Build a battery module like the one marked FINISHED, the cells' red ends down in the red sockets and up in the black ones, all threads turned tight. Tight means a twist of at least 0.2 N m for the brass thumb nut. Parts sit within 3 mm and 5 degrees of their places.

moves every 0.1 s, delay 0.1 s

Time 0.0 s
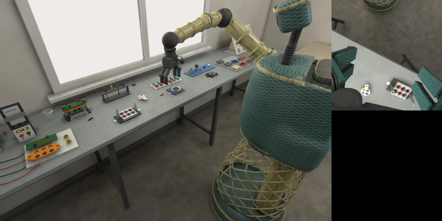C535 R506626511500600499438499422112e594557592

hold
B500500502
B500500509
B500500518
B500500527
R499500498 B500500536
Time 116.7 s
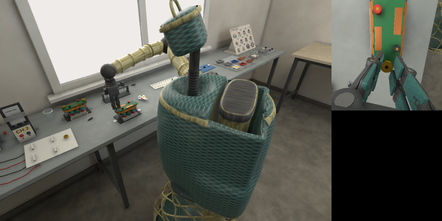C535 R416665505500600499542499409022e502597589

hold
hold
R500501499
R500503500
R500503500501500497500
R499502500502503494500
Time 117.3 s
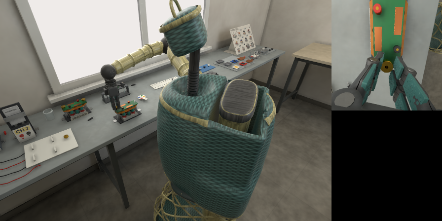C535 R416666505501600500542499409022e502598589

R499501499502521495500
R500500500503542498500
R500499500504551501500
R500499500505552501500e500490497
R500499500505552500500
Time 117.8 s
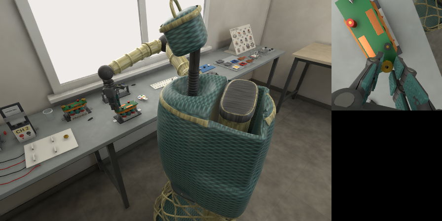C535 R416667505506600500482502402023e500594587

R500499500504553500500
R500500500504553501500
R500500500505552501500
R500500500505552500500e499488495
R500500500504552500500
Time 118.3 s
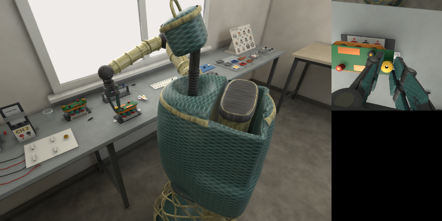C535 R416667505506600501408506461023e500587585

R500500500504553500500
R500499500504552501500
R500499500505552501500e500486494
R500499500505552500500
R500499500504553501500
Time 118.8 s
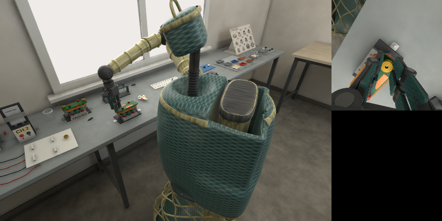C535 R416667505507600501417505556023e500581582

R500499500504553501500
R500499500505552501500
R500499500505552501500e500484492
R500499500505553501500
R500500500504552501500
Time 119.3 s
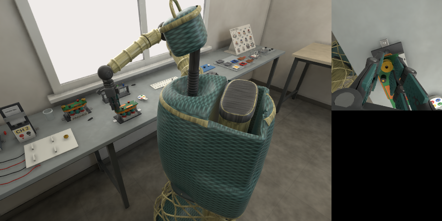C535 R416667505507600500513499599022e500570577

R500500500505552501500
R500500500505552500500
R500499500505552500500
R500499500505553500500e499478484
R500499500505554500500
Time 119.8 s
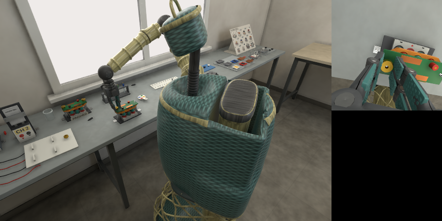C535 R416667505506600500585494552023e501561571

R500499500505555500500
R500499500505555500500
R500499500505555500500
R500499500505552500500e498474476
R500499500503534500500
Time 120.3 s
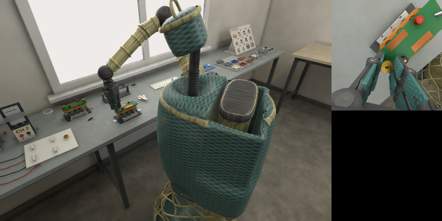C535 R416667505507600500588494453022e500548560

hold
R501499500501502500500
hold
hold
R500499500500499500510
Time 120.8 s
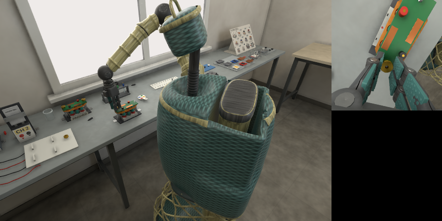C535 R416667505507600501577495436022e499544556

R500499500500499500507
hold
hold
R500500499500498500500
R500501499499479500500
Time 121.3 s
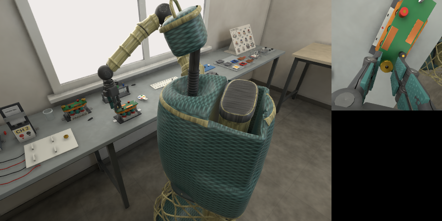C535 R416667505507600501577495437030e499544556

R499501499497458499500
R499501500496447499500
R499500500496445499500
R500500499496445499500
R500500499496446498500
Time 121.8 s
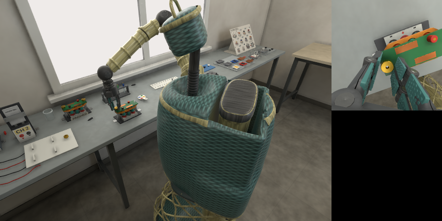C535 R416667505507600501599492515030e499554565

R501500500496447498500e500525518
R500500501496448499500
R500500500495448499500
R500500499495448498500
R500500499496448498500
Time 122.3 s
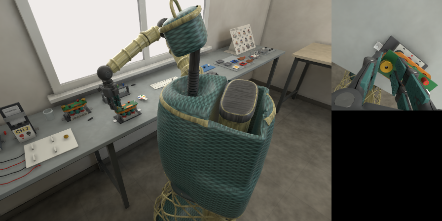C535 R416667505508600501540496591030e499566574

R500500500496448499500
R500500500495448498500e499520511
R500500499495448498500
R500500500495448498500
R500500499495448498500
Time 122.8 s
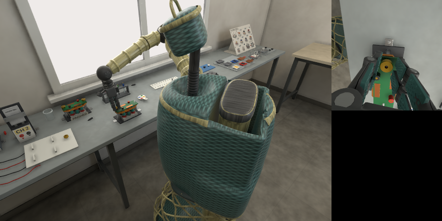C535 R416667505510600502446504584030e498576579

R500500499495449498500
R500500500495449498500e499516507
R500500500494448498500
R500500500494448498500
R500500499495449499500
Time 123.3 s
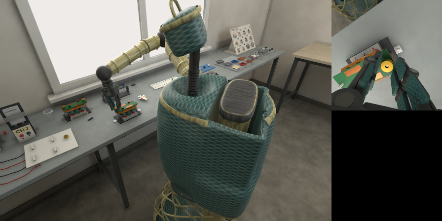C535 R416667505511599502401511501030e498584583

R500500499495448499500e498515505
R500500499494448498500
R499500500494448498500
R500500500494448498500
R500500499494448498500e498513503
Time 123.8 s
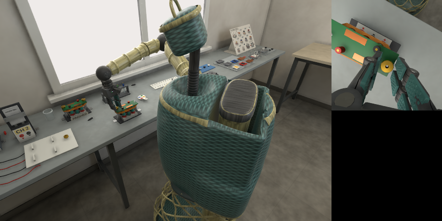C535 R416667505511599502445508417030e497592585

R500500499495451498500
R500500500497468499500
hold
R500500499500498500500
hold
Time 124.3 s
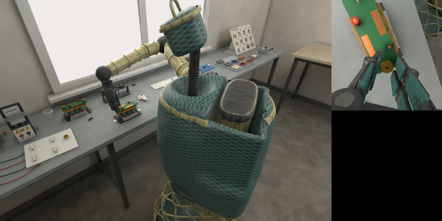C535 R416667505512599502499502400030e496596586

R500500500
R500499500500501500471
hold
R500500500500500500500
hold
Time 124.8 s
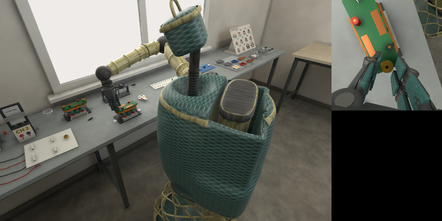C535 R416667505512599502499502400030e496596586

hold
hold
hold
hold
R500499500500502500500
R500499500502520500500
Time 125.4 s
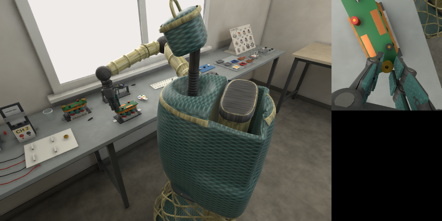C535 R416667505512599502499502400022e496596586

R500499500505540501500e500493498
R500500500507550501500
R500500500507552501500
R500500500508552501500
R500500500508552501500
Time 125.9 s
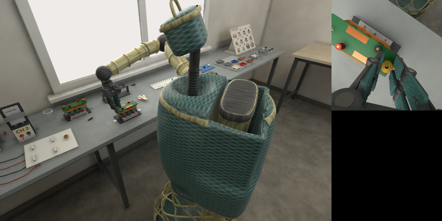C535 R416667505512599501435508424022e497592585

R500500500507552501500e499487494
R500500500507553501500
R499500499507552500500
R499500499507552500500
R499499499507552501500e499486493
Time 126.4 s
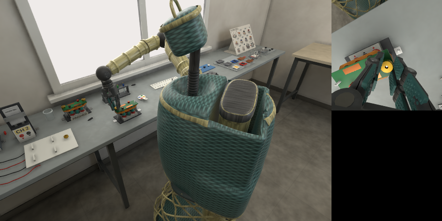C535 R416667505512599501402511513022e497584582

R500499500507552501500
R500499500507552501500
R500500499507552502500
R499500499507552502500
R500499500507552502500e500483491
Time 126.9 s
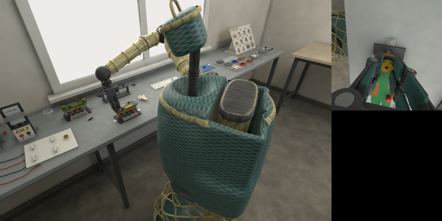C535 R416667505512599502457504590022e497575578

R500499500507552501500
R499499499507552501500
R500499500508553501500
R500499500508553501500
R500499500508554501500
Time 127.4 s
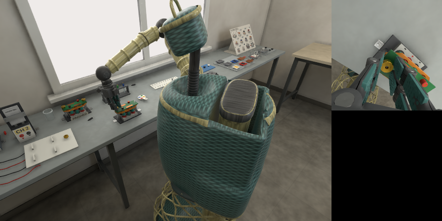C535 R416668505512599501552493585022e498565573

R500499500508555501500e497476481
R500499500508554500500
R499499500508554500500
R500499500508554500500
R500499500508555501500
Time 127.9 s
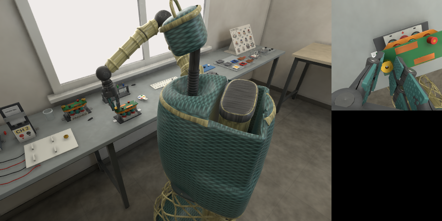C535 R416668505512599501599488499022e497552563

R500499500507551501500
R500499500505532500500
R499499500502511500500
hold
hold
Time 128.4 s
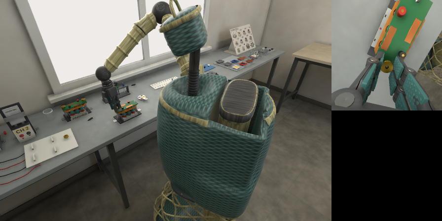C535 R416668505512599502574492434022e495541552

R499499499500499500510
R499499499500499500507
hold
hold
R501500500499488500500
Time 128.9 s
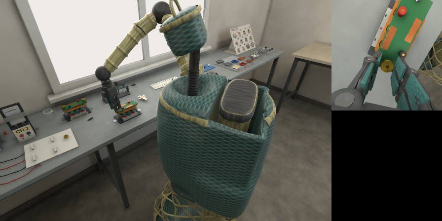C535 R416667505512599502575492434029e495541551

R501500500496466499500e502520522
R500500501494451499500
R500501501493447499500
R500500499493446498500
R500500499494445498500
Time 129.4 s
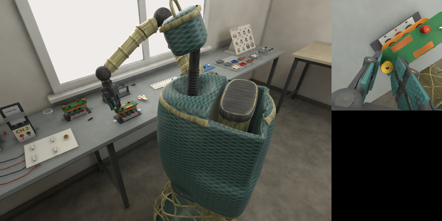C535 R416668505512599502599488492029e497551562

R500500500494446499500
R500500500493446499500e501527519
R500500499493446498500
R500500499493446498500
R500500499493447499500
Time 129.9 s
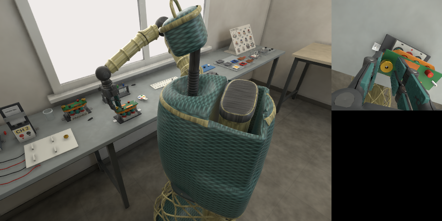C535 R416667505512599502557491582029e497565572

R500500500494448499500
R500500500494448499500e499521511
R500500499494449498500
R500501500494449498500
R500500500493448498500
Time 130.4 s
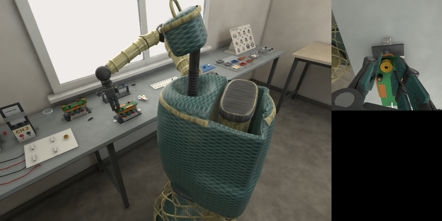C535 R416667505512599502462502593029e497575578

R500500499493448499500
R500500500494449499500
R501500500494449498500e499517507
R500500499494449498500
R500500499494449499500
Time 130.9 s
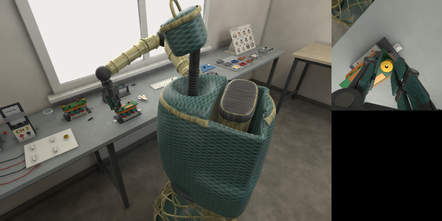C535 R416667505512599502403511520029e497584582

R500500500494448499500
R500500499494448498500e499516506
R500500500494448498500
R500501500493449498500
R500500499493449498500
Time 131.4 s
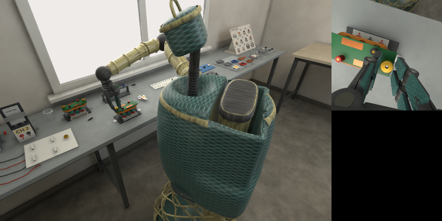C535 R416667505512599502430510429029e496592585

R500500499494449499500
R500499499496464499500
R500500500498485500500
hold
hold
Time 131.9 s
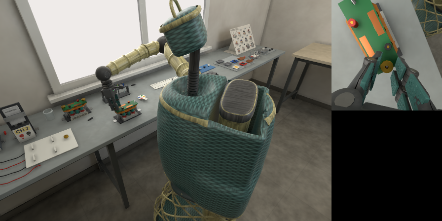C535 R416667505512599502494502400029e496596586

R500499499501500500471
hold
hold
R500500500
R500500500500501500500
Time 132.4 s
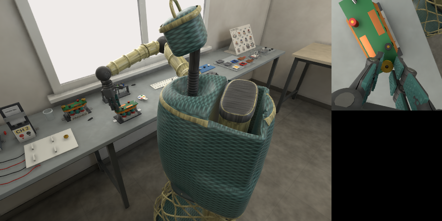C535 R416667505512599502494503400023e496596586

R500500500502516500500e500500500
R500500500504537501500
R500500500506549501500
R500500500507552501500
R500500500508552500500e498487495
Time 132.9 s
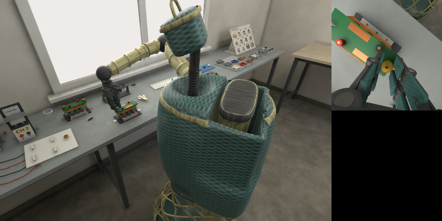C535 R416667505511599501442507419023e497594586

R500500500507552500500
R500500500507552500500
R500500500507552500500
R500500500507552501500
R500500500507552501500e499486494
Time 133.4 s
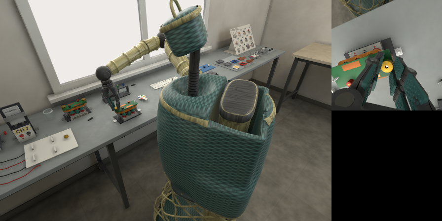C535 R416667505512599501401512505023e497586583

R500500500507552501500
R500500500507552502500
R500500500507552502500
R500500500507552501500e500484492
R500500500507552501500
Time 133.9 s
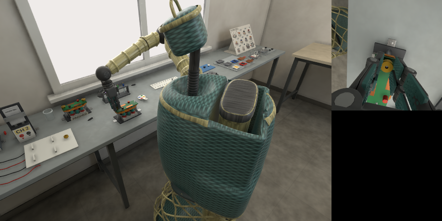C535 R416668505512599501450505586022e497578579

R500500500508552501500
R500500500508551501500
R500500500508552501500e499481489
R500500500508552501500
R500500500508553501500
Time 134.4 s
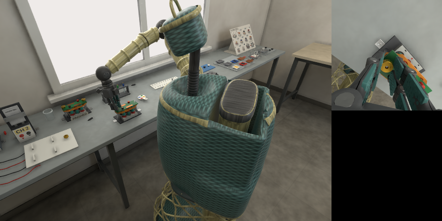C535 R416668505512599501544494590022e498568575

R500500500508554501500
R500499500508554501500
R499499499508554500500
R500499500507555500500e497476478
R500499500507555501500
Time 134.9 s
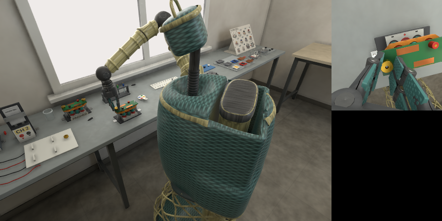C535 R416668505512599501599488508022e497555565

R500499500508555501500
R499499499508553501500
R499499500505536501500e497482480
R500499500502515500500
R500499500501503500500
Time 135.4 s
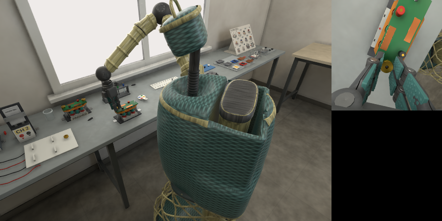C535 R416668505512599501572492431022e496542553

R499499499
R500499500501499500510
R500499500500499500507
hold
R499500499
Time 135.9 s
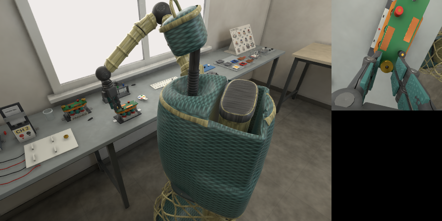C535 R416668505512599502571492430029e496542552

R499500499500498500500
R500500499498483500500
R501500500496463499500
R501501501494452499500
R500500500493449499500e503528527
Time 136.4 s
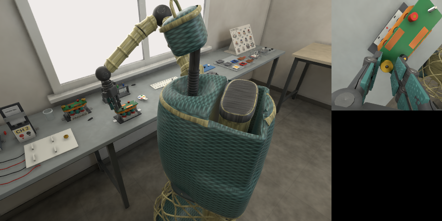C535 R416668505512599502592490461029e496546556

R500500499494449499500
R500500500494449499500
R500500500494449498500
R500500500494449498500e500525517
R500500499494449499500
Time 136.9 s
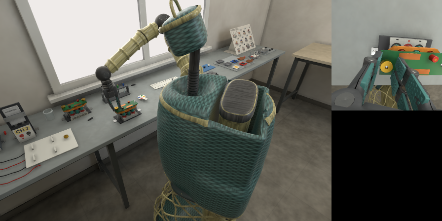C535 R416668505512599502583489554029e497559568

R500500499493449499500
R500500499494450498500
R500500500494449498500
R500500500494449499500
R500500500494450499500e500520511
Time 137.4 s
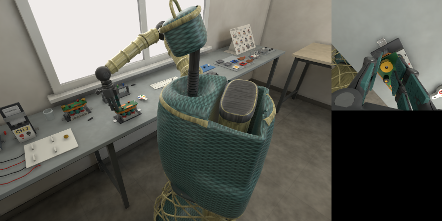C535 R416668505512599502502498600029e497571575

R500500499494449498500
R500500499494449498500
R500500499493449499500
R501500500493449498500
R500500500494450498500e498517507
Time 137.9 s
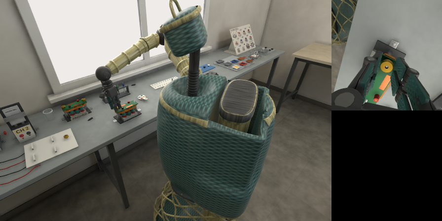C535 R416667505512599502419508558029e497580580

R499500499494449499500
R500500499494449499500
R501500500494449498500
R500500500494449498500
R499500500494450499500e499516505
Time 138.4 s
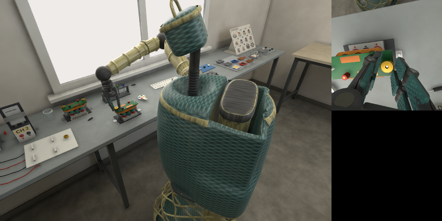C535 R416668505512599502407512466029e497588583

R500500499494450499500
R501500499494449498500
R500500500494449498500
R499500499494450499500
R500500500496466499500
